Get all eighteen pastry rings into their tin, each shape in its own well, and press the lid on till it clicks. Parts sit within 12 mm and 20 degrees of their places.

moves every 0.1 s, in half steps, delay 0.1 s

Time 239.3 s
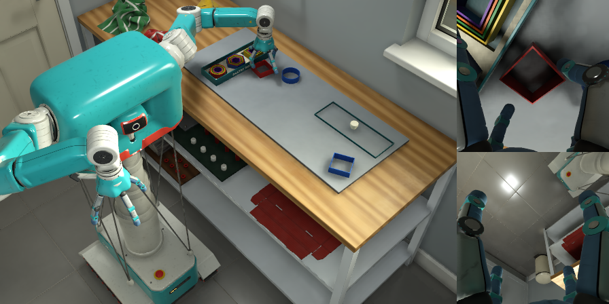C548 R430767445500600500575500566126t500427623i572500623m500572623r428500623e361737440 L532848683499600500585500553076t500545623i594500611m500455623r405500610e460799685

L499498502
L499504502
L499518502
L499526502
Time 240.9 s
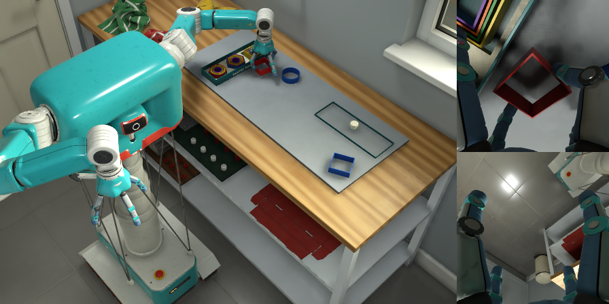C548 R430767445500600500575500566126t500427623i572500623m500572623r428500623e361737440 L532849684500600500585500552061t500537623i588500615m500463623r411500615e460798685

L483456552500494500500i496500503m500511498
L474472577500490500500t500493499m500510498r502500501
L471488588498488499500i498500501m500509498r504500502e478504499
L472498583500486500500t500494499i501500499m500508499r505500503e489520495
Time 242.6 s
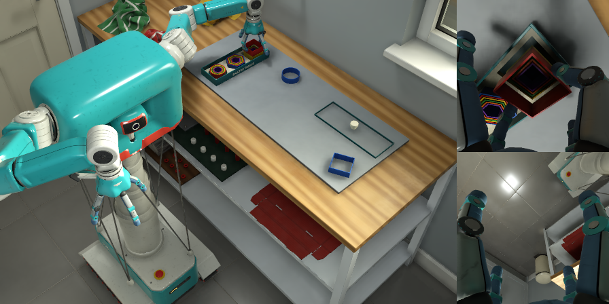C548 R430767445500600500575499566126t500427623i572500623m500572623r428500623e361737440 L523847708502600498576500565062t500537623i583500618m500462623r418500618e454799685

L500514500t500499500m500502500
L500504500t500501500m500499500
Lt500502500m500498500
Lt500503500m500497500
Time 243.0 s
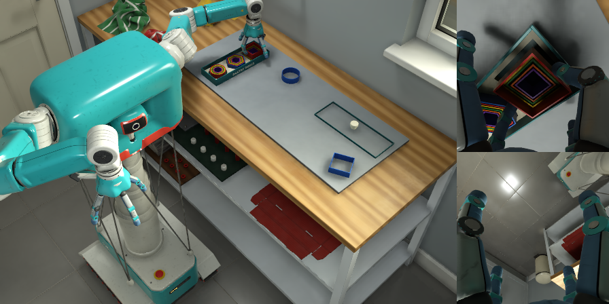C548 R430767445500600500575499566126t500427623i572500623m500572623r428500623e361737440 L523850708502600498576500565064t500539623i583500618m500461623r418500618e454800684

Lt500503500m500497500
Lt500503500i504500498r496500498
Li509500494r491500494
Li510500493r490500493
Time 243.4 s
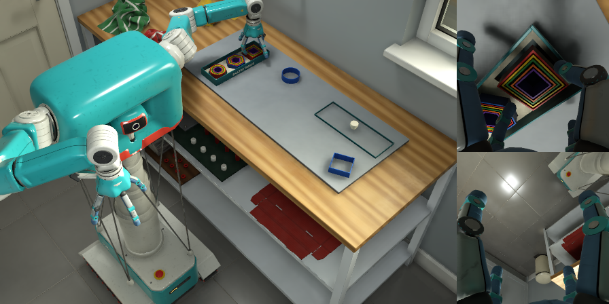C548 R430767445500600500575499566126t500427623i572500623m500572623r428500623e361737440 L523850708502600498576500565070t500542623i585500617m500458623r415500617e454800684

Li509500493
Lr494500495
hold
Li502500498
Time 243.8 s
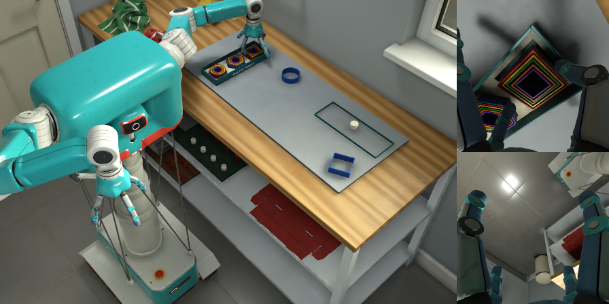C548 R430767445500600500575499566126t500427623i572500623m500572623r428500623e361737440 L523850708502600498576500565071t500542623i594500611m500458623r407500611e454800684

L500496500r498500498
L500484500
L500472500i501500499
L500476500
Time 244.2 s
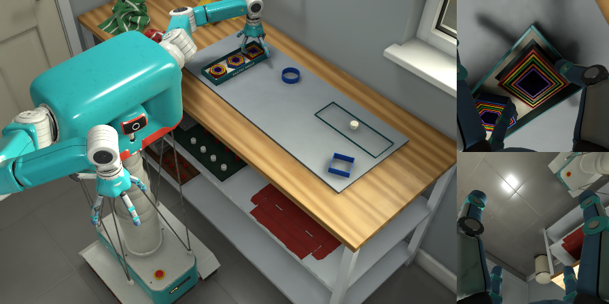C548 R430767445500600500575500566126t500427623i572500623m500572623r428500623e361737440 L523848708502600498576500565071t500543623i595500609m500458623r404500609e454799685

hold
hold
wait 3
L499500502
hold
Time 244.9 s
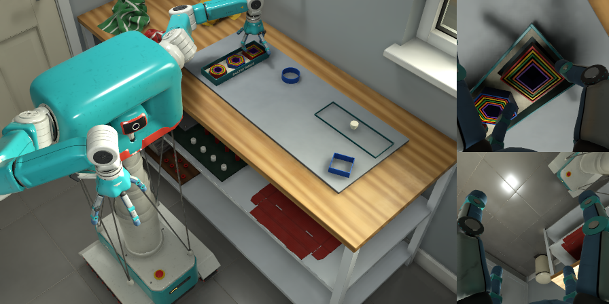C548 R430767445500600500575500566126t500427623i572500623m500572623r428500623e361737440 L523846708502600498576500565071t500543623i596500608m500458623r404500608e454798685

L497498500
hold
hold
Lm500499500
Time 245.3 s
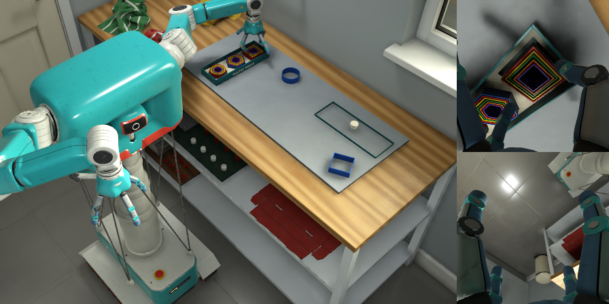C548 R430767445500600500575499566126t500427623i572500623m500572623r428500623e361737440 L523846708502600498576500565071t500543623i596500608m500458623r404500608e454798685

Lt500505501i497500503m500495501r503500503
Lt500514502i490500508m500485502r510500508
Lt500523501i482500512m500476501r518500512
Lt500525499i480500512m500475499r521500512
Li485500508
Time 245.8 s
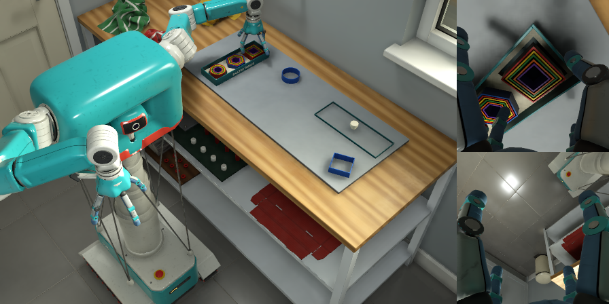C548 R430767445500600500575499566126t500427623i572500623m500572623r428500623e361737440 L523846708502600498576500565107t500560625i584500617m500440625r416500617e454798685

Lt500509498m500491498
hold
Lt500500499
L503498500t500495500i494500501m500504500r506500501
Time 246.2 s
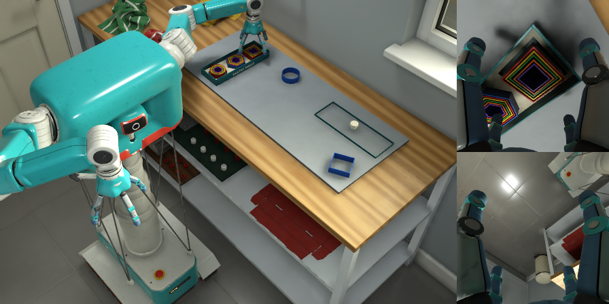C548 R430767445500600500575499566126t500427623i572500623m500572623r428500623e361737440 L523846708502600498576500565126t500573623i573500623m500428623r427500623e454798685

L509496491t500488500i487500501m500512500r513500501
L518494481500502500500t500488500i488500500r513500500
L536494464502504501500t500490499i490500499m500510499r511500499
L551496450t500493499i490500499m500510499r510500499e541512495
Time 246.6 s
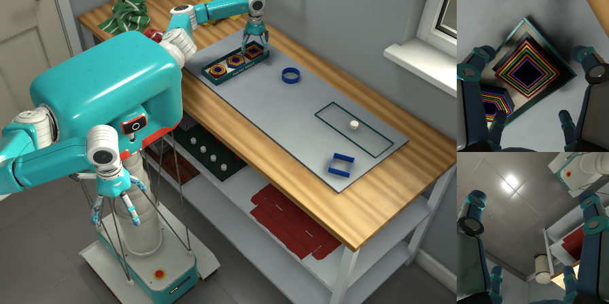C548 R430767445500600500575499566126t500427623i572500623m500572623r428500623e361737440 L526846705502600498577500564109t500561623i561500624m500439624r440500624e455798685

L561498440500502500500t500495500i489500500m500511500r510500500e550516492
L564498435500504500500t500495500i495500500m500505500r506500500e556510491
L566496432t500495500i495500500m500505500r504500500e563506488
L566498432502504501500t500499501i498500500m500502500r502500500e565506485
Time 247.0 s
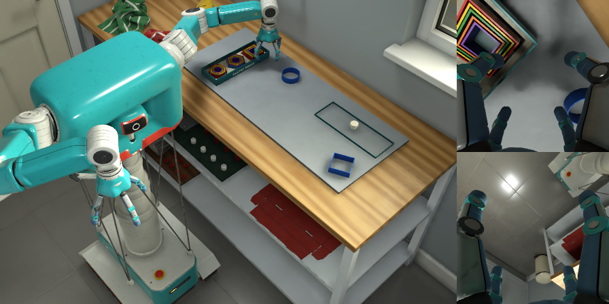C548 R430767445500600500575499566126t500427623i572500623m500572623r428500623e361737440 L541846690501600499579500562091t500553623i551500623m500448623r449500623e469800683

L567500435t500500501i490500500m500509500r509500500
L566500436500502500500t500499500i499500500m500501500r501500500
L558500441500502500500t500497500i497500500m500503500r503500500
L548504451500504500500t500496500i503500500m500497500r497500500
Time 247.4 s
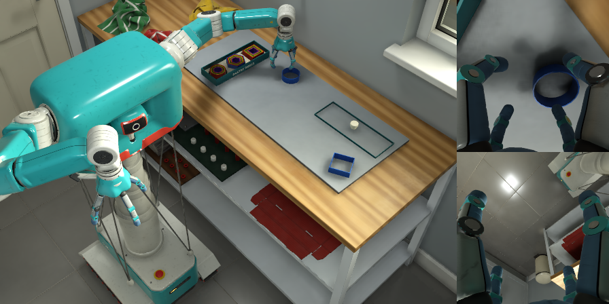C548 R430767445500600500575499566126t500427623i572500623m500572623r428500623e361737440 L555846677500600500580500560085t500552623i547500623m500453623r453500623e483801679

L533510467500504500500m500498500
L518512481
L507508493
hold
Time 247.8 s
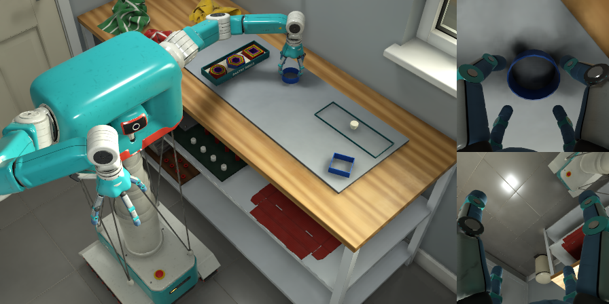C548 R430767445500600500575499566126t500427623i572500623m500572623r428500623e361737440 L560848672500600500581500559085t500549624i549500623m500451623r452500623e488801677

hold
hold
L498512499
L498526499
L498526499
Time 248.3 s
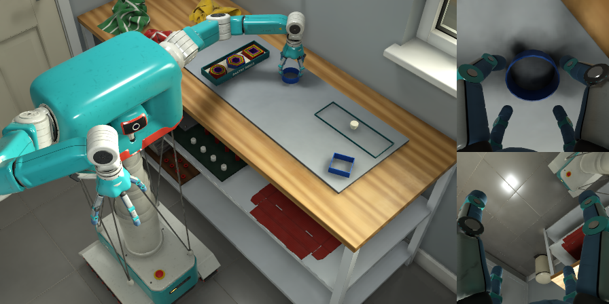C548 R430767445500600500575499566126t500427623i572500623m500572623r428500623e361737440 L560850672500600500581500559085t500549624i549500623m500451623r451500623e488803677

L499520502t500496500i496500500m500504500r504500500
L499512502i495500500m500505500r505500500
L500506500t500496500i495500500m500505500r505500500
Lt500496500i495500500m500505500r505500500
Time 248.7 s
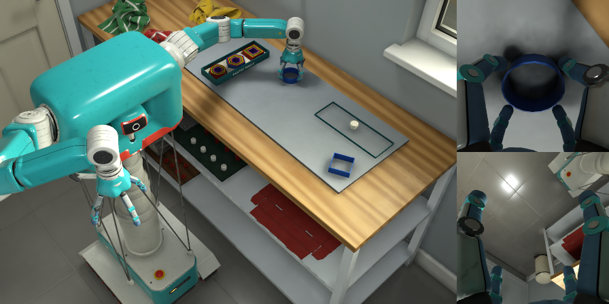C548 R430767445500600500575499566126t500427623i572500623m500572623r428500623e361737440 L560855672500600500581500559078t500546624i545500623m500454623r455500623e488804676

Lt500499500i498500500m500502500r502500500
Lt500495499i493500499m500507499r507500499
Lt500491498i487500498m500512498r513500498
L499494502t500490498i485500497m500514497r515500497
L499474502i486500498m500513498r514500498
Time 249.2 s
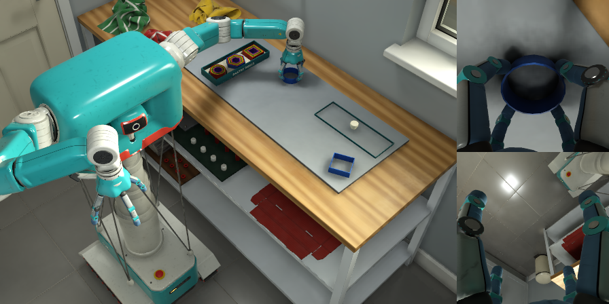C548 R430767445500600500575500566126t500427623i572500623m500572623r428500623e361737440 L560855672500600500581500559070t500542623i542500623m500459623r459500623e488804676

L494454501500502500500t500493499i488500498m500511498r511500498e499490504
L479446502500504500500t500495499i491500499m500509499r509500499
L458450504500508500500i492500499m500507499r508500499
L430464508500516500500t500496500i493500500m500506500r507500500
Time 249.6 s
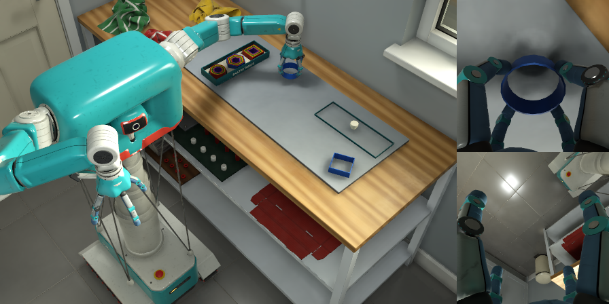C548 R430767445500600500575500566126t500427623i572500623m500572623r428500623e361737440 L557846672501600500582500557070t500542623i542500623m500459623r459500623e484801679

L406480511499522502500
L395490513499526502500i492500499m500507499r508500499
L393496512500528500500t500495499i491500499m500508499r509500499
L394498510500528500500
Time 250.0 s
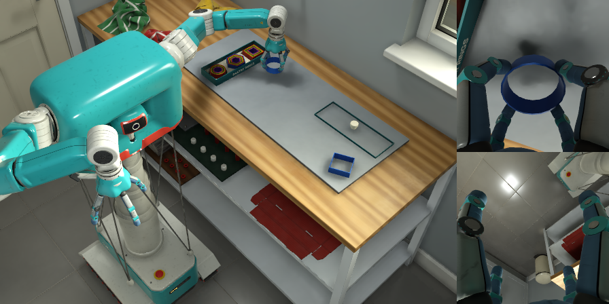C548 R430767445500600500575500566126t500427623i572500623m500572623r428500623e361737440 L537842674500600500591500542070t500543623i542500623m500459623r458500623e463800684

L394498510499526502500i492500499m500507499r508500499
L394498510499526502500e395496495
L394498510500526500500t500496500e392498486
L396496511500526500500e395514471
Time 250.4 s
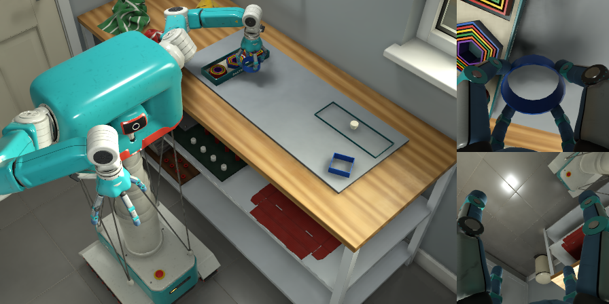C548 R430768445500600500575500566126t500427623i572500623m500572623r428500623e361737440 L514842676500600500597500523070t500542623i542500623m500459623r458500623e440799683

L397498512499526502500e398516463
L404502510499526502500t500495499e408520456
L417502509500526500500e420516454
L441506507500526500500
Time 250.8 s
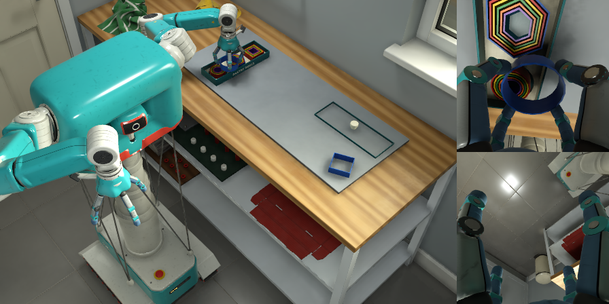C548 R430767445500600500575500566126t500427623i572500623m500572623r428500623e361737440 L493843677501600500600499504070t500543623i542500623m500459623r458500623e419803673

L463512503499522502500
L483508503499512502500
hold
hold
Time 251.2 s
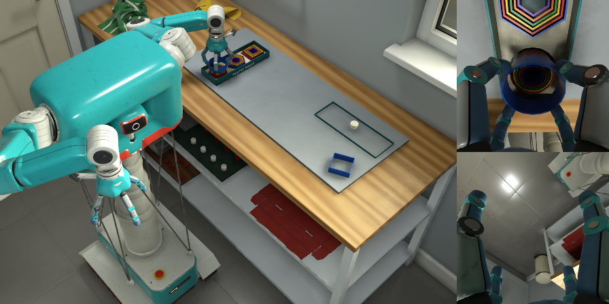C548 R430767445500600500575500566126t500427623i572500623m500572623r428500623e361737440 L486844678500600500600500491070t500542623i542500623m500459623r458500623e414802671

hold
hold
L500512500
L500524500
L500528500e502534484
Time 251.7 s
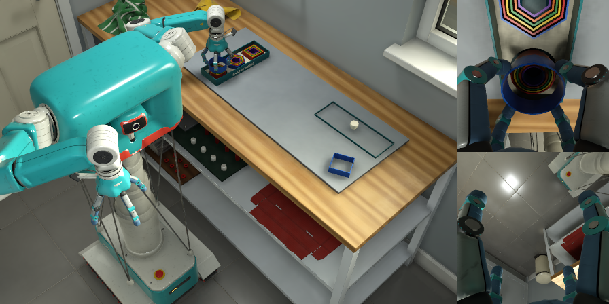C548 R430767445500600500575499566126t500427623i572500623m500572623r428500623e361737440 L486846678500600500600500491070t500542623i542500623m500459623r458500623e414804670

L500528500e505548476
L500528500e502538480
L500524500t500497500i494500499m500505499r506500499e501520488
L498514499t500499500i498500500m500502500r502500500
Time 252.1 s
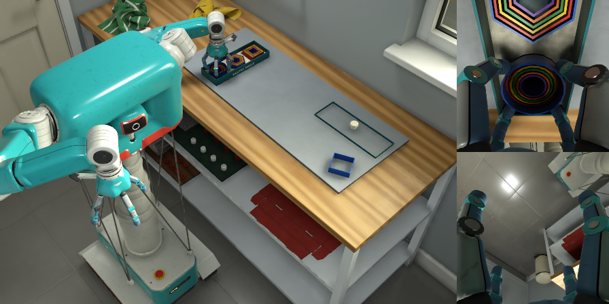C548 R430767445500600500575499566126t500427623i572500623m500572623r428500623e361737440 L486853678500600500600500491070t500543623i542500623m500459623r458500623e415811666

L500504500t500501500i501500500m500499500r499500500
Lt500502500i502500500m500498500r498500500
Lt500503500i503500500m500497500r497500500
Lt500504500i504500500m500496500r496500500
Lt500503500i504500500m500496500r496500500
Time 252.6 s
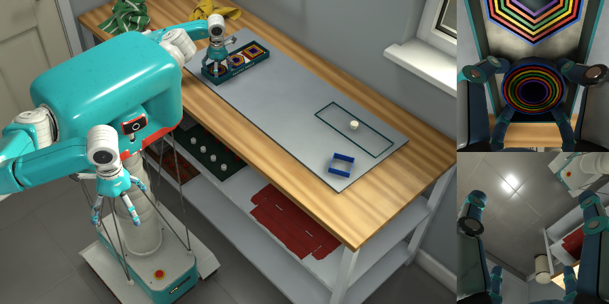C548 R430767445500600500575499566126t500427623i572500623m500572623r428500623e361737440 L486854678500600500600500492076t500545623i544500623m500456623r456500623e415811666

L500494500
L500476500m500498500
L502456497t500501500i502500500m500497500r498500500
L522458484500504500500m500498500
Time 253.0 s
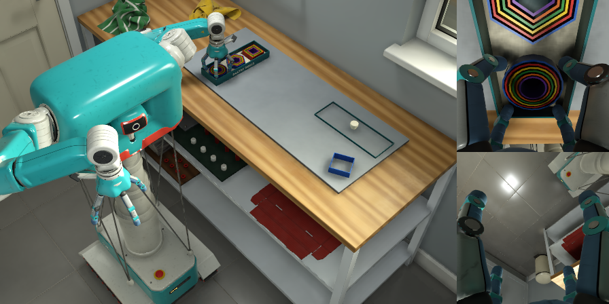C548 R430767445500600500575500566126t500427623i572500623m500572623r428500623e361737440 L486851678500600500600500492081t500548623i547500623m500453623r453500623e415810667

L546470464500506500500t500501500
L569484446500506500500
L582492434500506500500
L586496429500506500500e604508533
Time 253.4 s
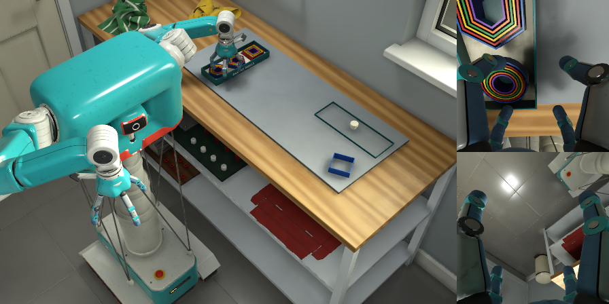C548 R430767445500600500575499566126t500427623i572500623m500572623r428500623e361737440 L500846667500600500599500487083t500548623i549500623m500452623r452500623e430811675

L583498427500506500500e607498530
L579500424500506500500e609486527
L581500423500506500500e614474523
L579498421500506500500e615474514
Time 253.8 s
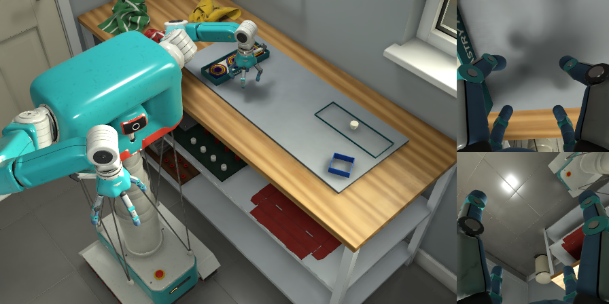C548 R430767445500600500575499566126t500427623i572500623m500572623r428500623e361737440 L516846653500600500599500483083t500549623i549500623m500452623r452500623e448810680

L577498420498504499500e619472502
L574498418498504499500e616470493
L573498417500506500500e617460486
L571498416500506500500e614466472
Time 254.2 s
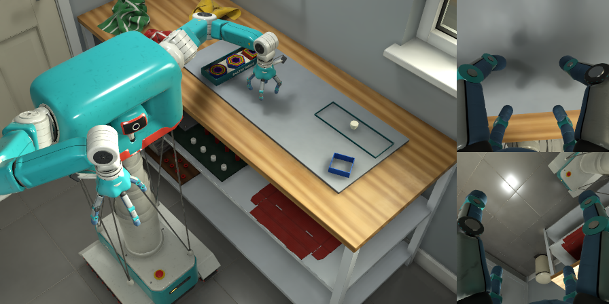C548 R430767445500600500575499566126t500427623i572500623m500572623r428500623e361737440 L535846633500600501598500479083t500549623i549500623m500452623r452500623e481801680

L569498414498506499500
L568498413498506499500
L566498412500506500500
L564498411500506500500
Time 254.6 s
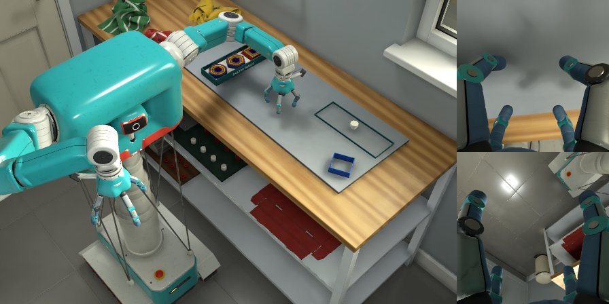C548 R430767445500600500575499566126t500427623i572500623m500572623r428500623e361737440 L550846614499600501597501474083t500549623i549500623m500452623r452500623e504798669

L563498410498506499500
L561496406498506499500e574508418
L559496405500506497500e566520409
L557498403500506497500
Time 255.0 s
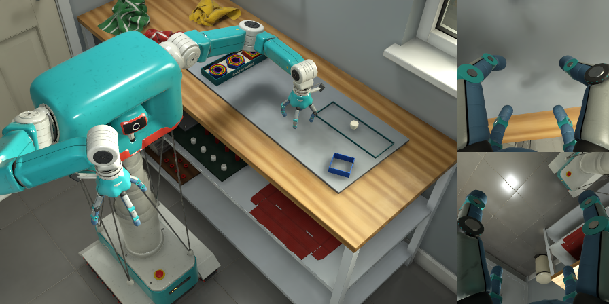C548 R430767445500600500575500566126t500427623i572500623m500572623r428500623e361737440 L564846595500600501595500470083t500549623i549500623m500452623r452500623e520799652

L553498403498508499500
L550496407498508499500
L543496417498506499500
L530496438498506499500
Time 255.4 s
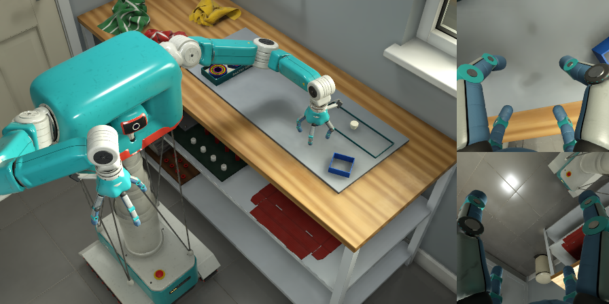C548 R430768445500600500575500566126t500427623i572500623m500572623r428500623e361737440 L575846575500600501594501466083t500549623i549500623m500452623r452500623e530802631

L519496460
L510496480
hold
hold
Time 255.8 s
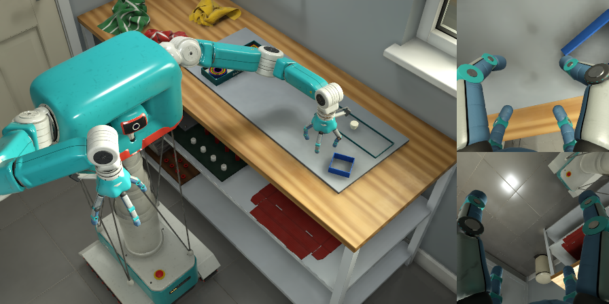C548 R430768445500600500575499566126t500427623i572500623m500572623r428500623e361737440 L578846569500600500593500464083t500549623i549500623m500452623r452500623e532802625

hold
L499496502500502500500
B501500500
B510500500
B524500500
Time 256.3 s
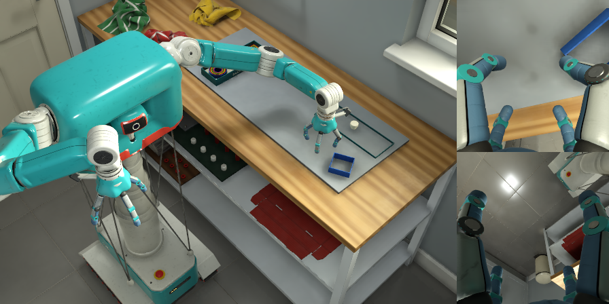C548 R430767445500600500575499566126t500427623i572500623m500572623r428500623e362737439 L578846569500600500593500463083t500549623i549500623m500452623r452500623e533802623

B538500500
B545500500
B544500501
B536500501
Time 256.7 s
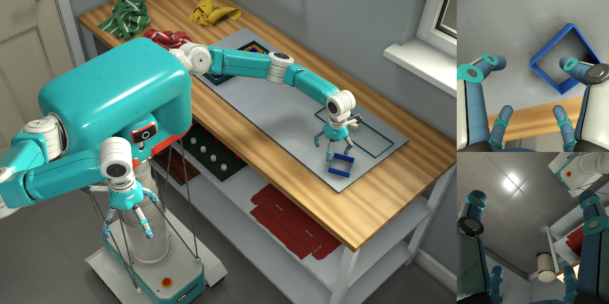C548 R442768432500600500575500566126t500427623i572500623m500572623r428500623e374737426 L590846556500600500593500463083t500549623i549500623m500452623r452500623e545802610

B521500501
hold
hold
hold
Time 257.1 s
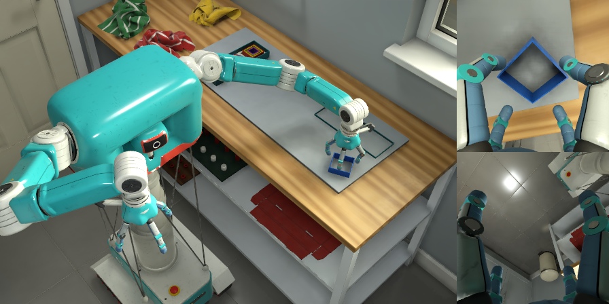C548 R446767427500600500575500566126t500427623i572500623m500572623r428500623e378737422 L594846552500600500593500463083t500549623i549500623m500452623r452500623e549802607

hold
hold
hold
hold
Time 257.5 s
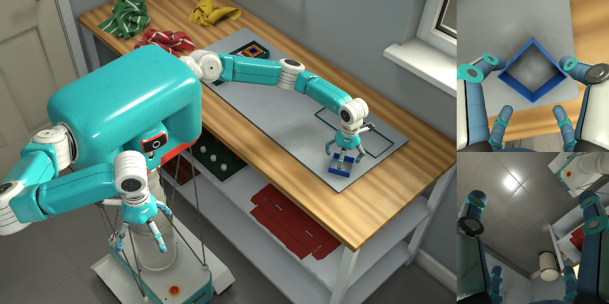C548 R447768426500600500575500566126t500427623i572500623m500572623r428500623e378737422 L595846551500600500593500463083t500549623i549500623m500452623r452500623e549802607

hold
L500502500
L500520500
L502540501
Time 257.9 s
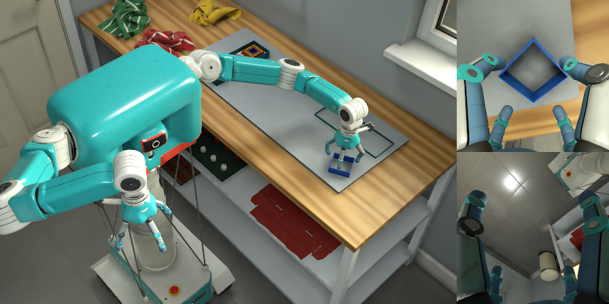C548 R447768427500600500575499566126t500427623i572500623m500572623r428500623e378737422 L595846551500600500593500463083t500549623i549500623m500452623r452500623e548803606

L502538501
L500524500t500496500i496500500m500504500r504500500
L500510500t500495500i495500500m500505500r505500500
L499504502t500495500i495500500m500505500r505500500
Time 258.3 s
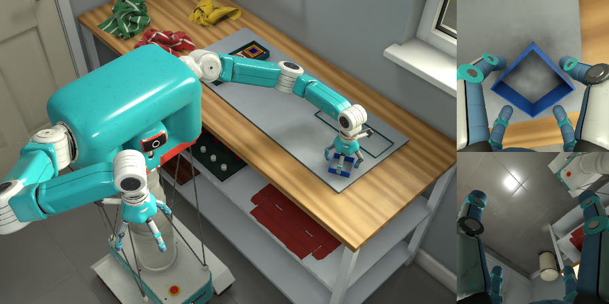C548 R447768427500600500575500566126t500427623i572500623m500572623r428500623e378737422 L595854551500600500593500463080t500547623i547500623m500453623r453500623e548805606

Lt500495500i495500500m500505500r505500500
Lt500497500m500504500
Lt500494499i491500499m500510499r510500499
Lt500490499i486500498m500515498r514500498
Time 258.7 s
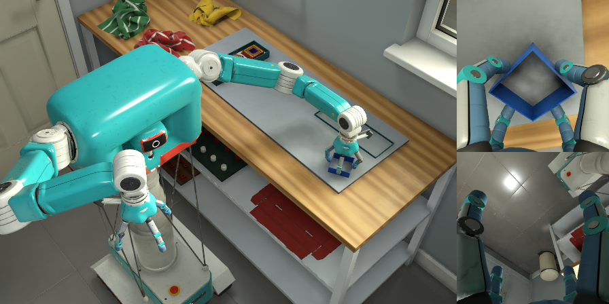C548 R447768427500600500575499566126t500427623i572500623m500572623r428500623e378737422 L595854551500600500593500463072t500543623i543500623m500457623r457500623e548805606

Lr514500498
Lm500513498r513500498
Lt500493498i490500498m500510498r510500498
L500496500t500495499i492500499m500508499r508500499
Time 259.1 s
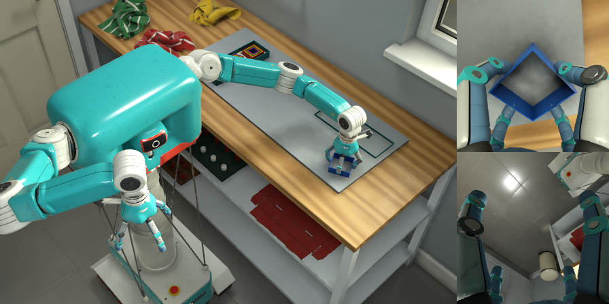C548 R447768427500600500575499566126t500427623i572500623m500572623r428500623e378737422 L595854551500600500593500463069t500541623i541500623m500459623r459500623e548805606

Lt500496499i494500499m500506499r506500499
Li495500499r505500499
Li494500499r506500499
Lt500495499i492500499m500508499r508500499
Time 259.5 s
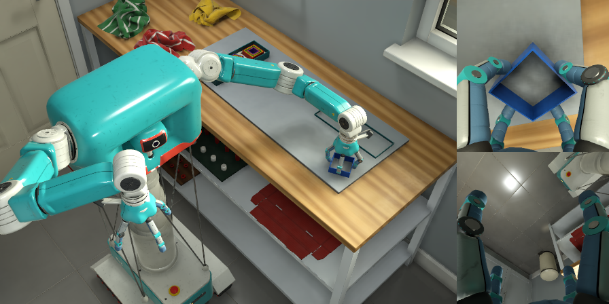C548 R447768427500600500575500566126t500427623i572500623m500572623r428500623e378737422 L595854551500600500593500463070t500542623i542500623m500458623r458500623e548805606

L499484502t500494499i491500499m500510499r510500499
L499462502
L495448511
L485446531m500509499r509500499
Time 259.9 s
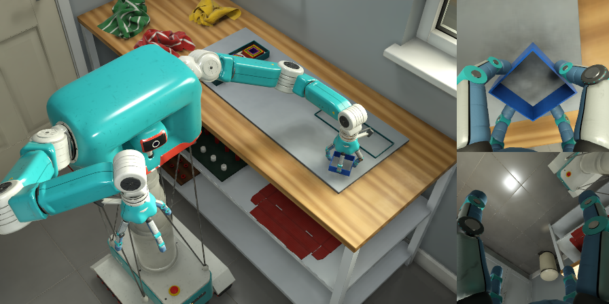C548 R447768427500600500575500567126t500427623i572500623m500572623r428500623e378737422 L595849551500600500593500463070t500542623i542500623m500458623r459500623e548802607

L473458557500502500500
L465472583500506500500e474480587
L457486597500510500500e461482598
L455494600499510502500
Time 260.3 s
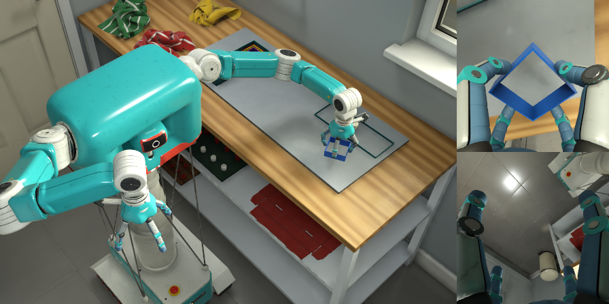C548 R447768427500600500575499567126t500427623i572500623m500572623r428500623e378737422 L589842565501600500592500460070t500542623i542500623m500458623r458500623e543798625

L455496600499508502500t500495500i492500499m500508499r508500499
L455498600502508501500
L453498602502508501500e436480582
L455498603500508500500e428494576
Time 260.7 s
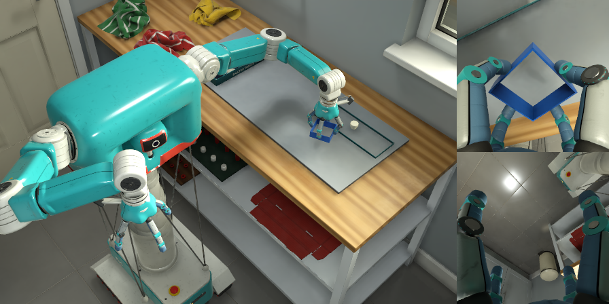C548 R447768427500600500575500567126t500427623i572500623m500572623r428500623e378737422 L579842586501600500589500454070t500542623i542500623m500458623r458500623e530791644

L455500603500508500500e424500568
L456498602502510501500t500495499i493501499r507501499e418508562
L456498602502510501500e416508555
L456498602502508501500
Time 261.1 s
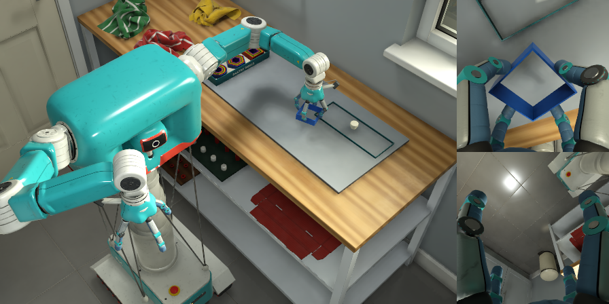C548 R447767427500600500575499567126t500427623i572500623m500572623r428500623e378736422 L570842605501600500586499449070t500542623i542500623m500458623r458500623e517792655

L455498600500508500500
L456498599500508500500
L457498600502508501500
L457498600502510501500
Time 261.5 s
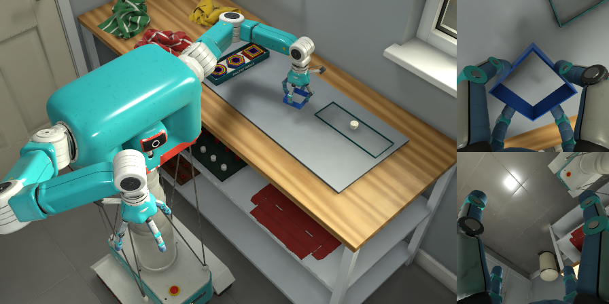C548 R447767427500600500575500567126t500427623i572500623m500572623r428500623e378736422 L559842630501600500582499443070t500542623i542500623m500458623r458500623e493792666

L456498599500510500500e419512516
L455498600500508500500e424524507
L456498602500508500500e430516504
L457498600502510501500e441516499
